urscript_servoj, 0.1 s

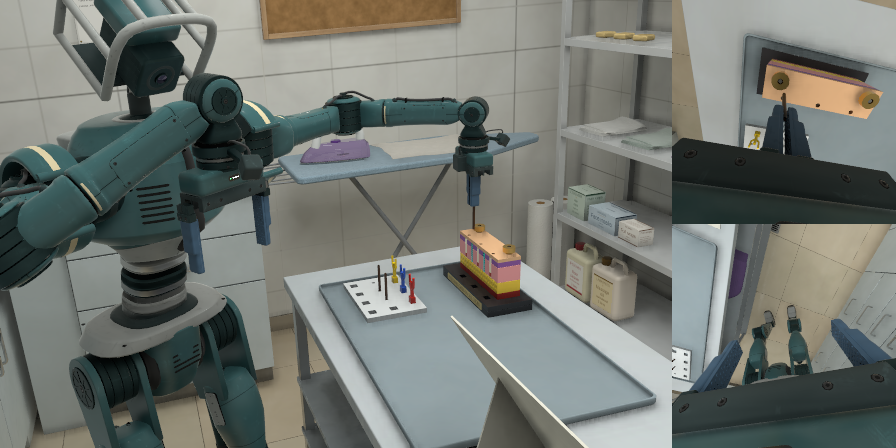R joints 97 34 -65 106 -76 115 -103, 396 -128 1229, 0 0 -100, 0 -100 0, 110. L joints 87 96 -87 73 90 -91 32, 308 672 1063, -1 0 -100, 81 -58 -1, 4. Torso joints 491. Base. Camera 1110 -698 1573, -63 70 -33, 75 65 -6
servoj([1.6844, 0.5877, -1.1409, 1.8495, -1.3243, 2.0119, -1.8033]) # right
rq_move(0) # right
servoj([1.5227, 1.6702, -1.5150, 1.2795, 1.5688, -1.5851, 0.5620]) # left
rq_move(245) # left
set_torso([0.491])
set_base([0.000, 0.000, 0.0000])

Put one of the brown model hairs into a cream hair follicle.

servoj([1.5194, 1.6863, -1.5174, 1.3128, 1.5721, -1.5799, 0.5781]) # left
rq_move(255) # left
set_base([0.000, 0.000, -0.0001])
